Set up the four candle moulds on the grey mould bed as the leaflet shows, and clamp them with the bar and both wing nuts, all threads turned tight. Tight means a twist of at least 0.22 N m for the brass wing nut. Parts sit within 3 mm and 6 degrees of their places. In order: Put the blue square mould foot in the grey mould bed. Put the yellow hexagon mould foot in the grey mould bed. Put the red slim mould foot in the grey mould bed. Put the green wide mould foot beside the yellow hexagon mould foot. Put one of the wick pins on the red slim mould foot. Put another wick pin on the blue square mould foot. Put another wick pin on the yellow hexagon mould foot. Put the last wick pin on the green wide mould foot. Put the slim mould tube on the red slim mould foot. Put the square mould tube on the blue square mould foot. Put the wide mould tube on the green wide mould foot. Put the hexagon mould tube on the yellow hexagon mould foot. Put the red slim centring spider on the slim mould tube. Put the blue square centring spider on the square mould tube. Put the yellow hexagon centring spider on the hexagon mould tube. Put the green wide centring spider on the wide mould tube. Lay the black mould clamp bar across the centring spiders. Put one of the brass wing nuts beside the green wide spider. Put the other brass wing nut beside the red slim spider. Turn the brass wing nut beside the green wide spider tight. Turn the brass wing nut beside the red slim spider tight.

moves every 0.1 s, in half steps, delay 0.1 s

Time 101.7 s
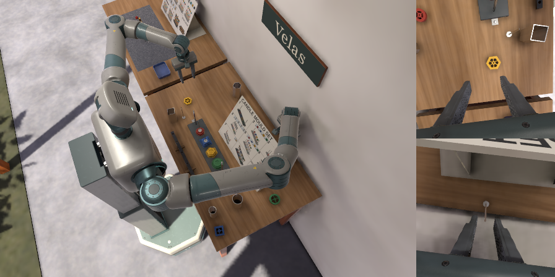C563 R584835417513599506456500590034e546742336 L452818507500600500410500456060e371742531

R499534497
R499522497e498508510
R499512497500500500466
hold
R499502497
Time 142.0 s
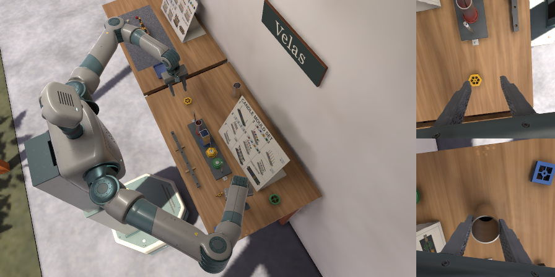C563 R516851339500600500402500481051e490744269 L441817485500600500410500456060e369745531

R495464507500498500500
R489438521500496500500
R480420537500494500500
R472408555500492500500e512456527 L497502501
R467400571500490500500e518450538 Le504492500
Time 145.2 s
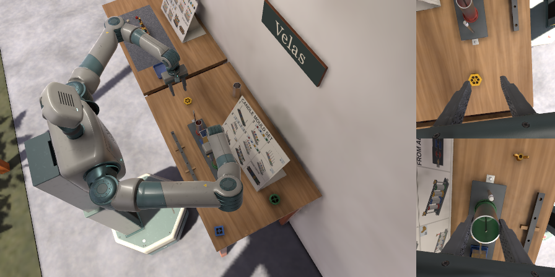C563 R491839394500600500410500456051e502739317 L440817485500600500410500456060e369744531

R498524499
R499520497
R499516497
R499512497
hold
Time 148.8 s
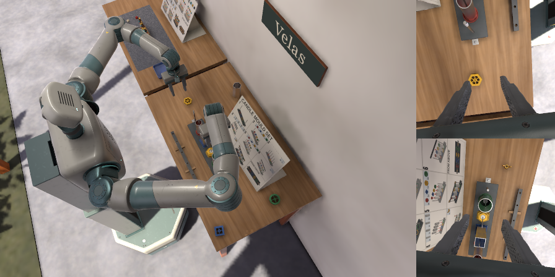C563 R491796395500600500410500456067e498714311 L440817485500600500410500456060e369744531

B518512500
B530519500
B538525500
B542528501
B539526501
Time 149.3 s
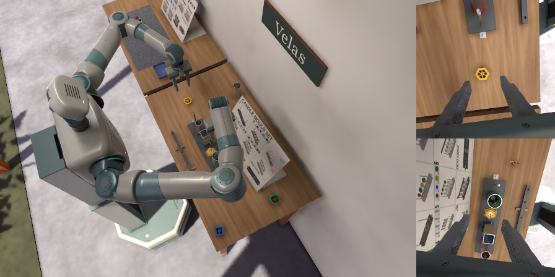C563 R499796408499600500410500456067e508714327 L449817498500600500410500456060e379744546

B532521500
B519513500
hold
hold
hold
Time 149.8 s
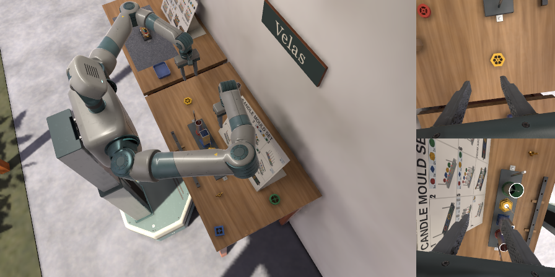C563 R506796421499600500410499456067e513714336 L455818511500600500410499456060e383744556

hold
hold
R503504503
hold
hold
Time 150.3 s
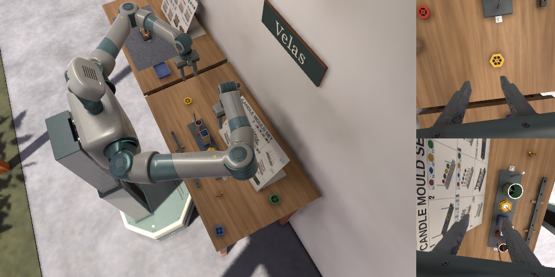C563 R506796420499600500410499456067e513714336 L455817510500600500410500456060e383744556

L497500497
R498508499e501508503 L499508497e504506500
R500524500e500522504 L500522500e504520500
R498542499e501540503 L498540499e504540500
R499558497e501554503 L498556499e503552499
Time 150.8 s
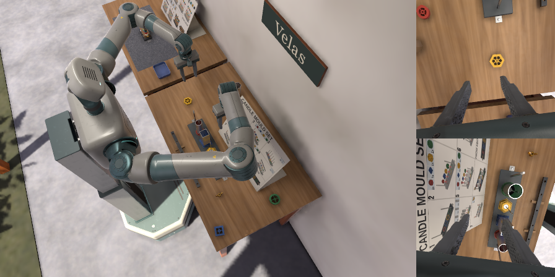C563 R506797420500600500410500456067e513715336 L455818510500600500410500456060e384745556

R499564497e503560503 L499564497e503558499
R499556497e501554503 L499558497e504552500
R498554499e501552503 L499554497e504552500
R496550498e501552503 L498552499e503550499
R496548498e501548503 L496548498e503548499
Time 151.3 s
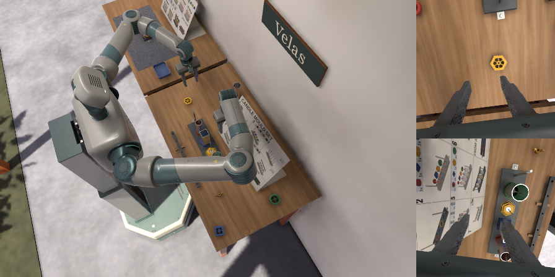C563 R506809420500600500410500456067e513727336 L455831510500600500410500456060e384757556

R498544499e499544502 L498544499e503544499
R499534497e497538501 L498532499e503538499
L498520499
hold
hold
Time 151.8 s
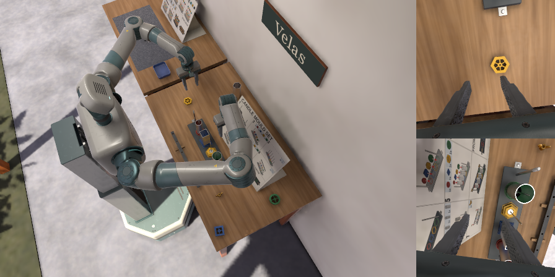C563 R506818420500600500410500456067e513736336 L455839510500600500410500456060e383766556

hold
R498504499 L499502497
hold
R498502495500500500505 L503500499500498500511
R495504476500502500500 L512500498500494500500
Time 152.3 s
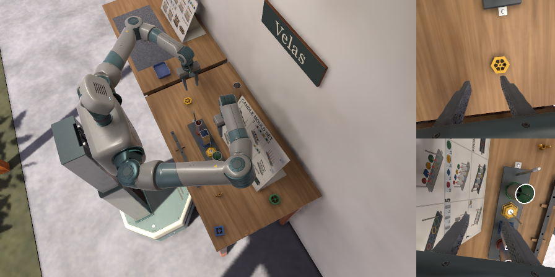C563 R506817420500600500410500456067e513736336 L455839510500600500410500456060e383766556

R492506453500504500500 L524500500500486500500
R490508424500506500500 L542500499500476500500
R487510399500508500500 L558500497500468500500
R485512378500508500500 L572498499500462500500
R484516367500510500500e468514373 L579498499500458500500
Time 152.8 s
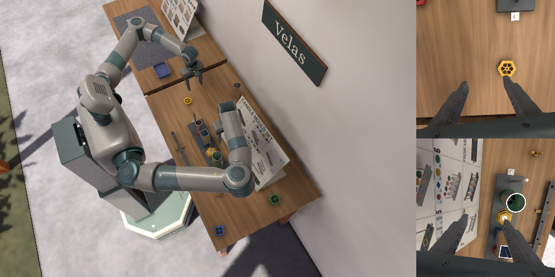C563 R505818409500600500409500459072e512737325 L461839510500600500416499445071e389766554

R483522364500510500500 L582498501501456498500
R480530365500510500500 L584498502501454498500
R481542368499510502500 L584498502503454499500
R482552370497510501500 L584498502503454499500e572494464
R483558373497510501500 L584498502501456498500
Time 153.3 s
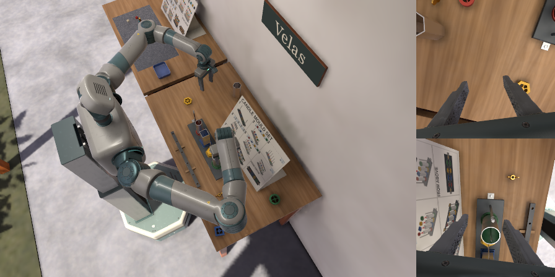C563 R501823380500600501406500466072e503743295 L479838511499600499439499421071e403767548

R482558375498508499500 L584498502501456498500
R482558375500508500500 L584498502501456498500
R482558375500510500500 L582498501501454498500
R483560373498510499500 L582498501501454498500
R483560373498510499500 L583498503501454498500
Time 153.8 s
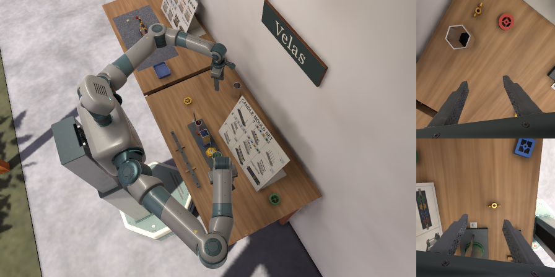C563 R498836353500600501404500472072e485756269 L498838511499600500469499405071e418767540

R482558375498510499500 L583498503501456498500
R482558375498510499500 L582498503501458498500e568492438
R482558375498510499500 L574498501501460498500
R483558377498508499500 L562498503503466499500
R483552388498508499500 L545498502503474499500
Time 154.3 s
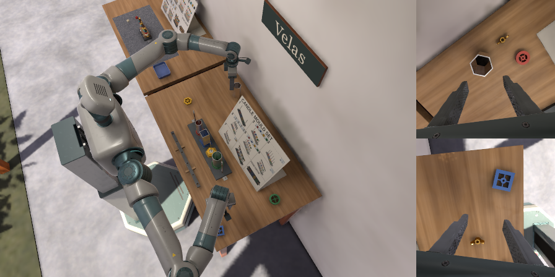C563 R495850323500600501402500480072e453768247 L518837511499600499504499400071e435766525

R485544404498506499500e410520467 L530500502501484498500
R490532428498506499500e433516478
R492522453e457514488 L503502503501496498500
R495514476
L497502501
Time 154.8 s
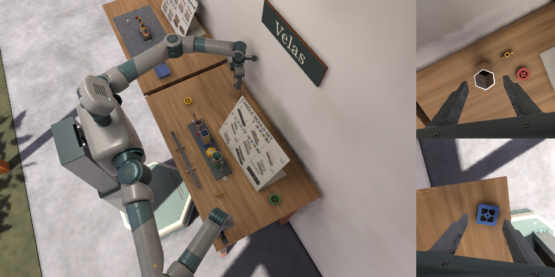C563 R492858305500600500401500485072e439772242 L523837512499600500515500401071e439766521

hold
hold
hold
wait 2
R498498504 L497500503
hold
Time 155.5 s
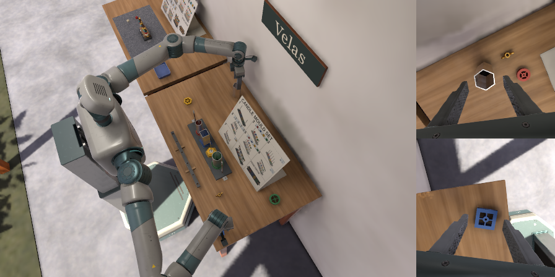C563 R492858304500600500401500485072e438772242 L523837512500600500515500401071e439766521

hold
hold
L497518501
L497534501499502497500
L496554500
L497560501
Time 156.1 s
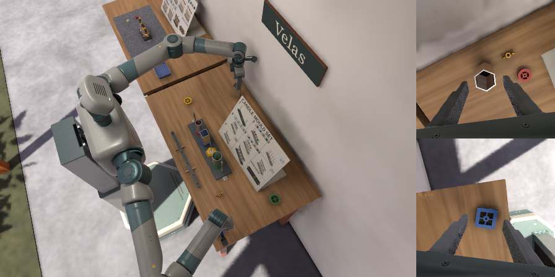C563 R493858305500600500401500485072e439772242 L523839512500600500514500401071e439767521

L497556501
L498544499
L498526499
L496514500
hold
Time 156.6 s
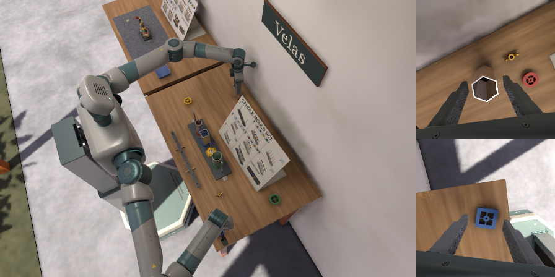C563 R493858305500600500401500485072e439772242 L523850512500600500514500401071e438773520

hold
hold
L497502501500498500460
L497502501500498500460
L497502501500500500460
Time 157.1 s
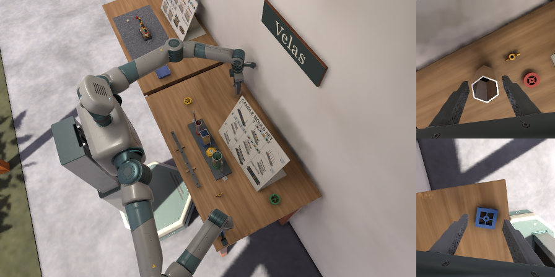C563 R493858305500600500401500485072e439772242 L523850512501600500514500401054e438774521

L498502499500500500490
L498502499500500500490
L498502499500500500490
hold
hold
hold
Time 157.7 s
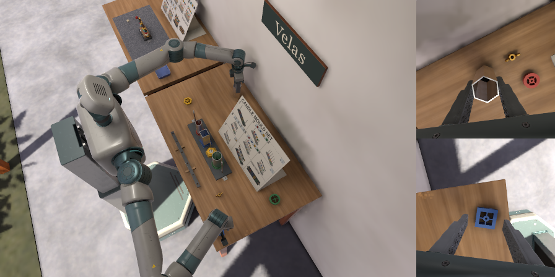C563 R493858305500600500401500485072e439772242 L523850512500600500514500401044e439774520

hold
L494486499
L487468494500504500500
L468450484500510500500
L447442471500516500500
R496500500 L421442455500524500500e453466554
L405444442498530499500e448468556
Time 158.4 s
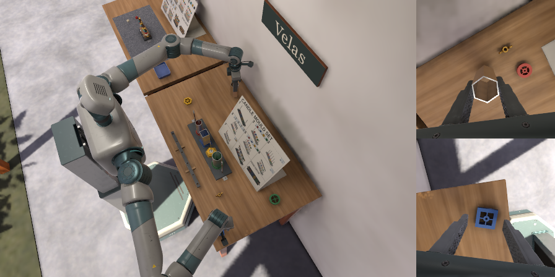C563 R493858305500600500401500485072e439772242 L518842508501600501508501400044e435770525

Re504500502 L399446430497534501500e449466552
L398448423497536501500e457472540
L403448417498538504500e471472527
L408448410499538502500e483472514
L416448403499540502500e494468504
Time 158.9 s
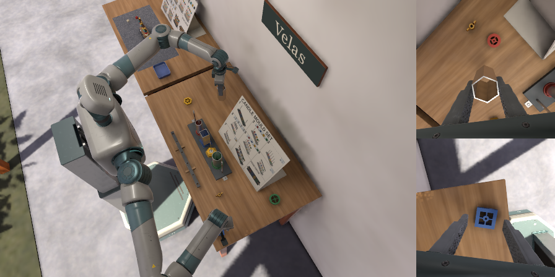C563 R492858305500600500401500485072e439771242 L496829491501600500479501402044e423762536

Re506502502 L424448399499540502500
L431448394498542504500
L439446389499542502500
L450448385499542502500
L458448380499542502500
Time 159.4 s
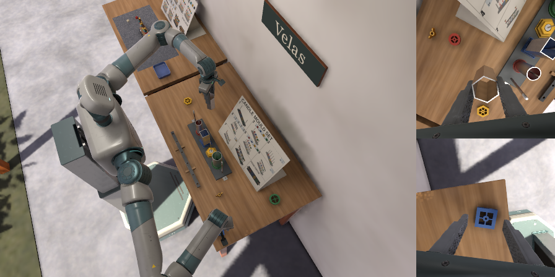C563 R492858305500600500401500485072e439772242 L483818470501600500453501412044e425756534

L468450377499542502500
L478454375499542502500
L488468371500542500500
L496482368498542499500
L507494368498542499500
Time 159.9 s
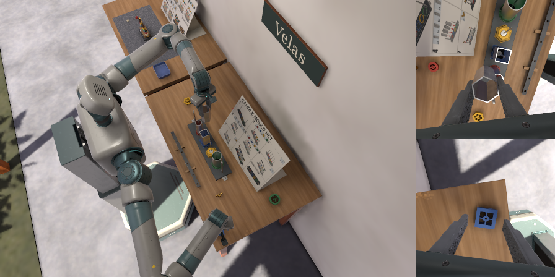C563 R492858305500600500401500485072e439772242 L478809440500600500426501433044e441749516

L515498369498538499500e568492392
L519504380500534500500e561496394
L520510393500530500500e550500404
L516530422498522499500e535512428
L511550450498514499500e523530458
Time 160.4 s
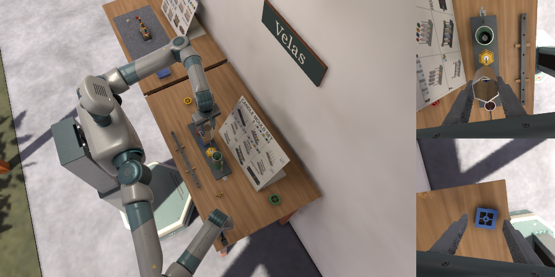C563 R492858305500600500401500485072e439772242 L482810415499600500411500454044e454749495

L505580478e514546478
L501602492
L498610499
L498602499
L496580498
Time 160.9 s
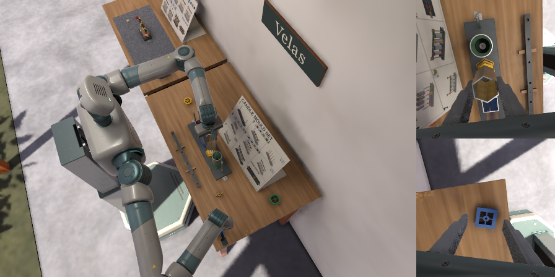C563 R492858305500600500401500484072e439772242 L483828412499600500410499456044e456759492

L497558501
L497532501
hold
L497504501
hold
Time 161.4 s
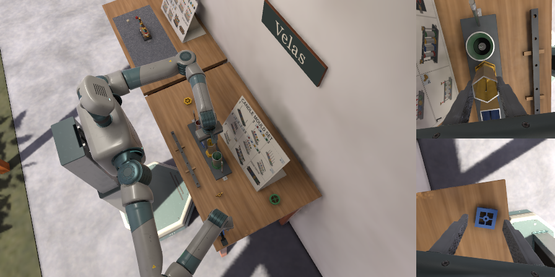C563 R492858305500600500401500485072e439772242 L483838412500600500410500456044e456767492

hold
L495506502501502498500
L494512504
L494520504
L497522503
L497522501
L497518501
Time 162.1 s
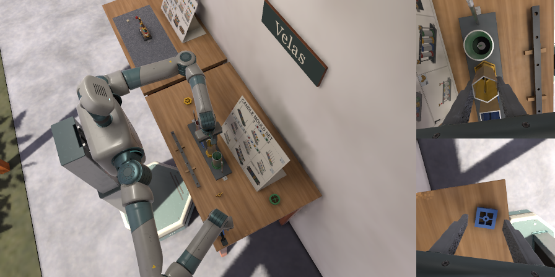C563 R492858305500600500401500485072e439772242 L483841412500600500410500457044e456769493

L497516501
L497514501
hold
hold
hold
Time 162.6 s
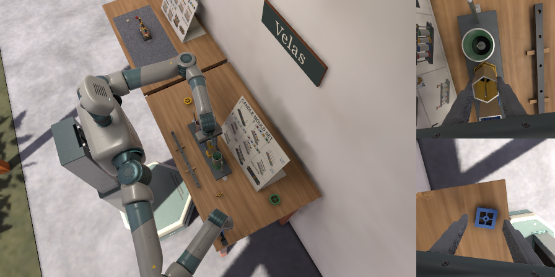C563 R492858305500600500401500485072e439772242 L483843412500600500410500457044e456770493

L497504501500500500515
hold
hold
hold
L496490500
L497474501
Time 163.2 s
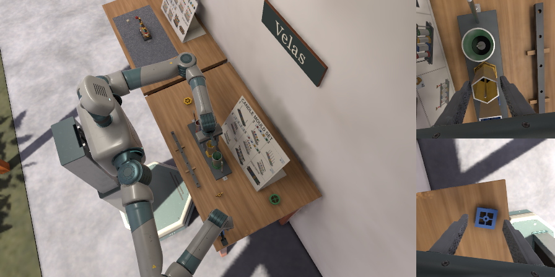C563 R492858305500600500401500485072e439772242 L483844412500600500410500457059e456771493

L498452504
L498434510500498500500
L498428530500494500509
L500434555500490500500
L505448583500486500500e470462565
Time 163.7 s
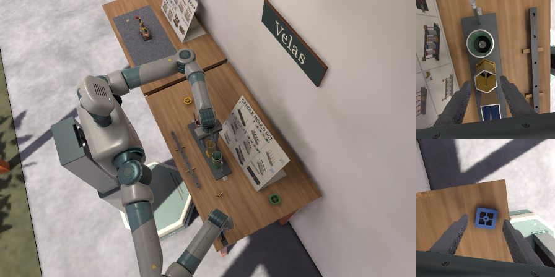C563 R492858305500600500401500485072e439772242 L483834414500600500410500456068e455764494

Re504496502 L510460607500482500500e457468579
L517476621500478500500e449476587
Re498510499 L526494627499476502500
L537500627500476500500
L544508624500476500500
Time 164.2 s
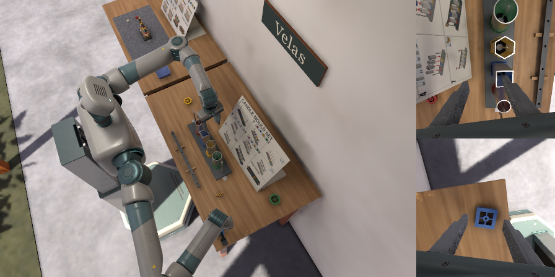C563 R492858305500600500401500485072e439773242 L486826436500600499417500444068e446759511

L550518620500476500500
L561518616502474501500
L570516611502474501500
L578516606503476499500
L582518599501478498500
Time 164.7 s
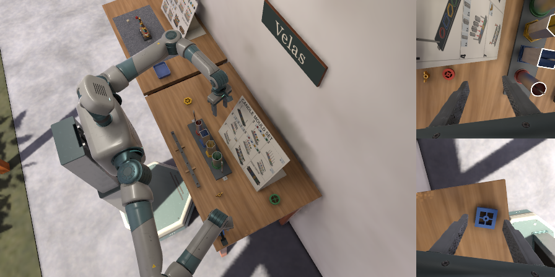C563 R492858305500600500401500485072e439771242 L500828464499600499431499428068e438761522

L586518589501478498500
L578526575501480498500
L563538556501484498500
L543560536502490496500
L523584518e514540482
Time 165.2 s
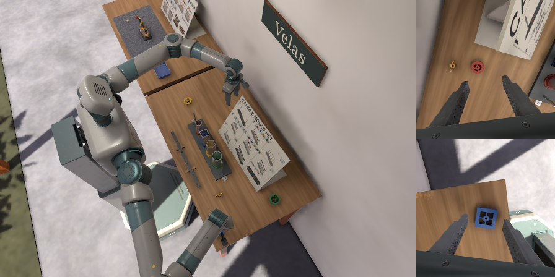C563 R493858305500600500401500485072e439771242 L517834481499600499442498419068e441766518

L508602506e508548486
L502604501
L498590499
L498568499
L498542499
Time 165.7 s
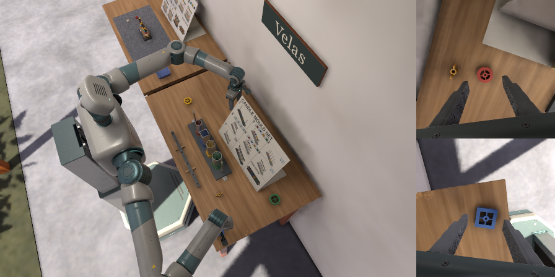C563 R492858305500600500401500485072e439772242 L519852482500600499443499418068e442775516

L497522501
hold
hold
hold
L500508500
L501516498
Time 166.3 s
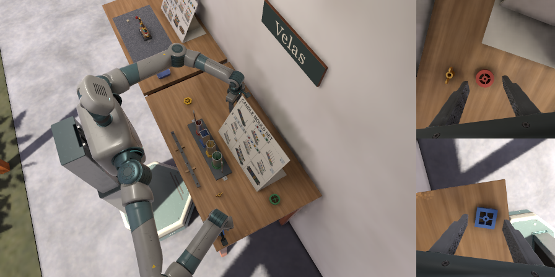C563 R492858305500600500401500485072e439772242 L519858482500600500443500418068e441778516

L501522498502498501500
L499522497
L498526499
L497528501500500500500
L498522504
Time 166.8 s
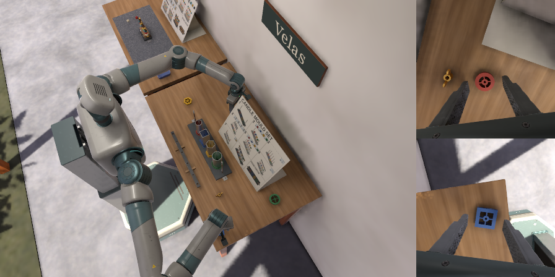C563 R492858305500600500401500485072e439772242 L520862481500600500444500417068e442780514

L499512502
L497504501
hold
L496500500500500500460
L497502501500500500460
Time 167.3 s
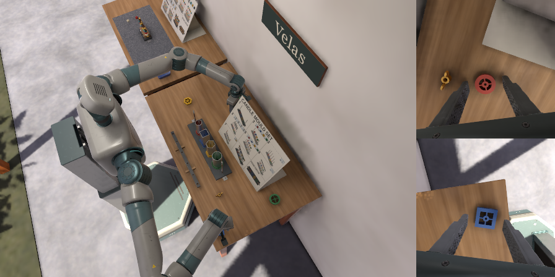C563 R492858305500600500401500485072e439772242 L520865482500600500443500418068e442782513

L497502501500500500460
L497502501500500500490
L497502501500500500490
L497502501500500500490
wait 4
L497486501
L497466501
L497436501e500460509
